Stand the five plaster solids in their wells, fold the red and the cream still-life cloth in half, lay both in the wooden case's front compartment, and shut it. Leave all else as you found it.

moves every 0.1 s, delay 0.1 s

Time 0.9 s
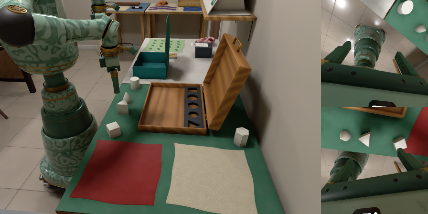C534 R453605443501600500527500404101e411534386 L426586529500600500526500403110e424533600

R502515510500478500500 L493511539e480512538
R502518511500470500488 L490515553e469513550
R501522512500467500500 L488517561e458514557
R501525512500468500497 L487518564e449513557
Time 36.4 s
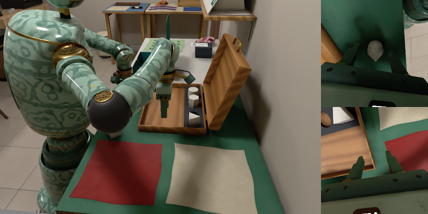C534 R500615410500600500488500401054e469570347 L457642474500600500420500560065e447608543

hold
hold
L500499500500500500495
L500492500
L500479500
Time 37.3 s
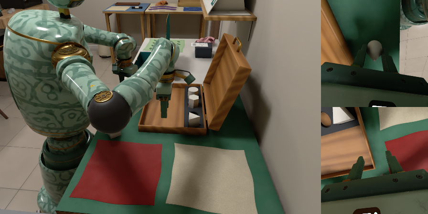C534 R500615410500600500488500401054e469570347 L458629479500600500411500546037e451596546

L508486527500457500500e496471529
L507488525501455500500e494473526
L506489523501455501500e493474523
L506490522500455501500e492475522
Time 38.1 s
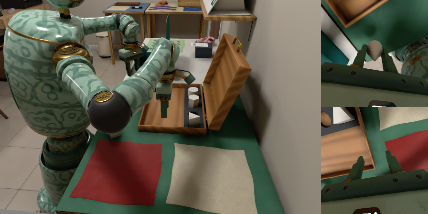C534 R500615410500600500488500401054e469570347 L464619499500600500432500427037e445573567

L506490522500455501500e487476516
L507489523500455500500e485477516
L507488524500457500500e484478515
L507487526500459500500e483478514
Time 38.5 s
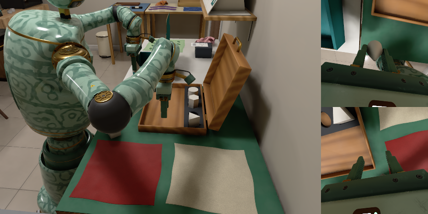C534 R500615410500600500488500401054e469570347 L467615508500600500492500400037e440563574

L507489525501466500500e484483514
L506490522501475500500
L504493515500485500500
L501496507500493500500
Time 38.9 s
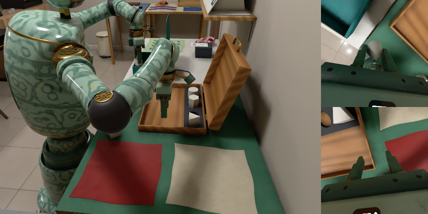C534 R500615411500600500488500401054e469570347 L469611518500600500534500406037e433556580

hold
hold
hold
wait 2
B498497492
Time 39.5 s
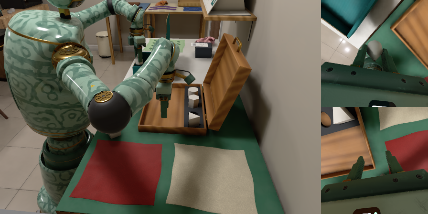C534 R500615410500600500488500401054e469570347 L470610519500600500539500408037e432555581

B494492479
B490487464
B486482451
B482479440
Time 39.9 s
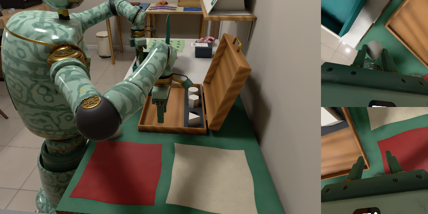C534 R497615400500600499482499402054e462570338 L472611510500600500534500406037e438555574

B479477432
B478475427
B478474426
B478475428
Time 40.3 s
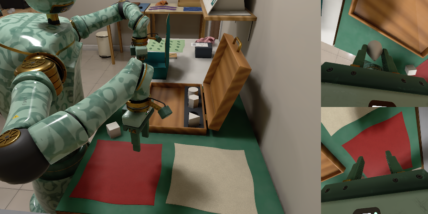C534 R479615366500600500464500407054e433570312 L476610479500600500515500401037e455555548

B480476433
B483479442
B486484454
B490489468
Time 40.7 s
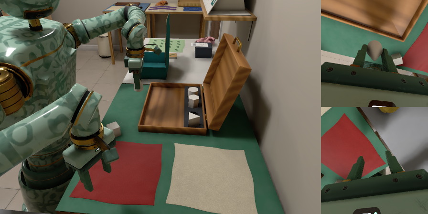C534 R455615335500600500446500416054e399570292 L474610447500600501496501400037e467555519

B495494483
hold
L501500501
hold
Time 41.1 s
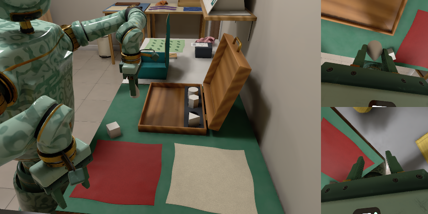C534 R446615327500600500441500419054e387570287 L472610437500600500489500401037e469555509

hold
hold
hold
L513501501
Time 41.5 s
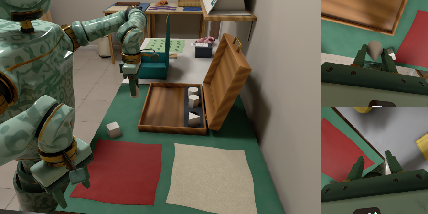C534 R446615327500600500441500419054e388570287 L472610437500600500489500401037e469555510

L528503502
L545505504
L557507505
L564507505
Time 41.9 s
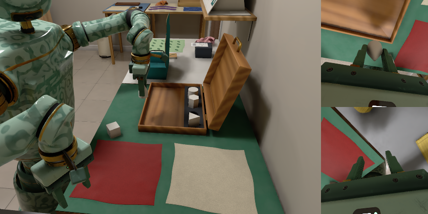C534 R446615328500600500441500419054e388570287 L483612439499600500489500401037e470558509

L567508505
L568508505e508519475
L567508505
L559510505
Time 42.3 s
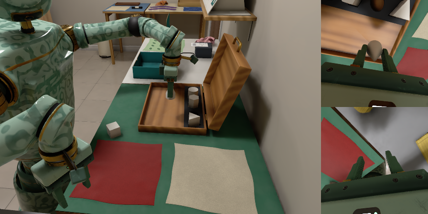C534 R446615328500600500441500419054e388570287 L511615441499600500489500401037e473564501

L549512504
L530517503
L515519501
L505513500
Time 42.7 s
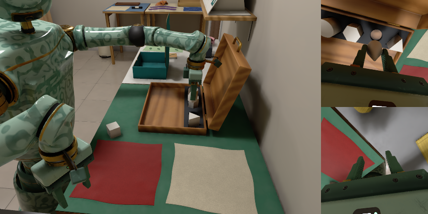C534 R446615328500600500441500419054e388570287 L531621443499600500489500401037e475570487

L501504500
hold
hold
hold
